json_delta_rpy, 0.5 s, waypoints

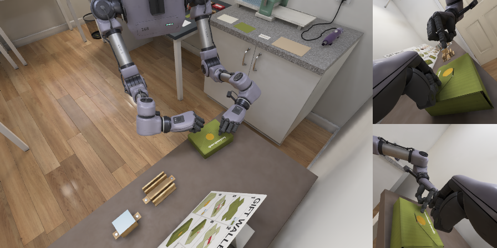R 591 14 105, 16 65 -74, 9 74 67, 0, tips 21 44 85, 21 52 126, 5 44 74, -11 40 66, -27 37 60. L 618 105 49, 29 -45 -85, -45 71 -53, 0, tips 21 -44 80, 20 -48 125, 5 -44 75, -11 -40 66, -27 -37 60. Base. Camera 1057 -207 765, -59 20 -78, 35 94 -2

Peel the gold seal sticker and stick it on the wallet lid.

{"right": {"position": {"x": -0.1, "y": -0.2, "z": -0.1}, "grip": 0.72, "thumb": {"thumb_x": -5.5, "thumb_y": -56.1, "thumb_z": 38.8}, "index": {"index_x": 4.9, "index_y": 52.5, "index_z": -1.3}, "middle": {"middle_x": 0.0, "middle_y": 0.3, "middle_z": -0.6}, "ring": {"ring_x": 0.2, "ring_y": 0.0, "ring_z": -0.1}, "little": {"little_x": 0.1, "little_y": 0.0, "little_z": -0.1}}, "left": {"position": {"x": -0.1, "y": -0.2, "z": -0.5}, "thumb": {"thumb_x": 0.7, "thumb_y": 0.0, "thumb_z": 0.5}, "index": {"index_x": -0.1, "index_y": -2.0, "index_z": 0.7}, "middle": {"middle_x": 0.0, "middle_y": 0.3, "middle_z": 0.2}, "ring": {"ring_x": 0.3, "ring_y": 0.0, "ring_z": 0.3}, "little": {"little_x": 0.1, "little_y": 0.0, "little_z": 0.2}}}
